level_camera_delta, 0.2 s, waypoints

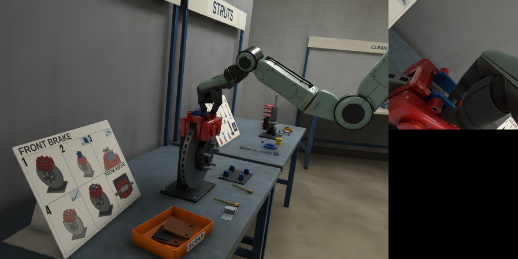R 71 201 1189, 3 94 34, -85 -15 50, 0, tips 19 43 148, 22 67 151, 8 54 75, -13 52 68. Base. Camera 1241, 2 22 97, 100 -9 0

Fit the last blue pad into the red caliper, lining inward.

R500500500500500500508t500492500i499510499m500499504r500499505 B500500500
